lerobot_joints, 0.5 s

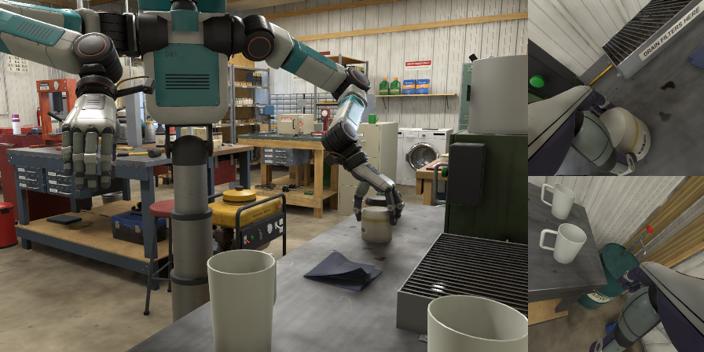R joints 91 49 -109 115 -137 63 -97, 517 -153 222, 0 0 -100, 100 0 0, 93, tips 15 -10 122, 21 103 119, 4 105 123, -13 105 119, -28 101 98. L joints -36 66 -5 121 7 -66 96, 300 438 58, 1 1 -100, -70 -71 -1, 68, tips 15 -6 123, 21 -90 122, 4 -88 123, -13 -83 120, -27 -84 106. Torso joints 603. Camera 1222 -47 331, -96 21 -16, 21 98 -1
{"right_j1.pos": 90.6, "right_j2.pos": 48.8, "right_j3.pos": -109.2, "right_j4.pos": 115.4, "right_j5.pos": -136.8, "right_j6.pos": 63.1, "right_j7.pos": -97.2, "right_grip.pos": 100, "right_thumb_x.pos": 14.9, "right_thumb_y.pos": -9.7, "right_thumb_z.pos": 122.0, "right_index_x.pos": 21.3, "right_index_y.pos": 103.4, "right_index_z.pos": 119.1, "right_middle_x.pos": 4.0, "right_middle_y.pos": 105.1, "right_middle_z.pos": 122.9, "right_ring_x.pos": -12.5, "right_ring_y.pos": 105.4, "right_ring_z.pos": 119.5, "right_little_x.pos": -28.4, "right_little_y.pos": 101.5, "right_little_z.pos": 98.4, "left_j1.pos": -35.9, "left_j2.pos": 66.0, "left_j3.pos": -4.7, "left_j4.pos": 121.5, "left_j5.pos": 6.8, "left_j6.pos": -65.6, "left_j7.pos": 95.8, "left_grip.pos": 73, "left_thumb_x.pos": 15.2, "left_thumb_y.pos": -5.8, "left_thumb_z.pos": 122.7, "left_index_x.pos": 21.2, "left_index_y.pos": -89.9, "left_index_z.pos": 122.5, "left_middle_x.pos": 3.9, "left_middle_y.pos": -87.6, "left_middle_z.pos": 122.6, "left_ring_x.pos": -12.7, "left_ring_y.pos": -83.4, "left_ring_z.pos": 119.7, "left_little_x.pos": -27.3, "left_little_y.pos": -84.3, "left_little_z.pos": 105.7, "t1.pos": 602.7}

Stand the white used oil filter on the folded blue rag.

{"right_j1.pos": 90.6, "right_j2.pos": 48.8, "right_j3.pos": -109.2, "right_j4.pos": 115.4, "right_j5.pos": -136.8, "right_j6.pos": 63.0, "right_j7.pos": -97.2, "right_grip.pos": 100, "right_thumb_x.pos": 14.8, "right_thumb_y.pos": -9.7, "right_thumb_z.pos": 122.0, "right_index_x.pos": 21.3, "right_index_y.pos": 103.4, "right_index_z.pos": 119.1, "right_middle_x.pos": 3.9, "right_middle_y.pos": 105.1, "right_middle_z.pos": 122.9, "right_ring_x.pos": -12.6, "right_ring_y.pos": 105.3, "right_ring_z.pos": 119.5, "right_little_x.pos": -28.4, "right_little_y.pos": 101.5, "right_little_z.pos": 98.4, "left_j1.pos": -25.3, "left_j2.pos": 64.6, "left_j3.pos": -7.0, "left_j4.pos": 126.6, "left_j5.pos": 11.6, "left_j6.pos": -76.1, "left_j7.pos": 90.6, "left_grip.pos": 58, "left_thumb_x.pos": 15.5, "left_thumb_y.pos": -26.5, "left_thumb_z.pos": 119.7, "left_index_x.pos": 20.2, "left_index_y.pos": -82.9, "left_index_z.pos": 123.5, "left_middle_x.pos": 4.5, "left_middle_y.pos": -78.4, "left_middle_z.pos": 121.7, "left_ring_x.pos": -12.7, "left_ring_y.pos": -83.0, "left_ring_z.pos": 119.6, "left_little_x.pos": -27.2, "left_little_y.pos": -84.3, "left_little_z.pos": 106.1, "t1.pos": 603.0}
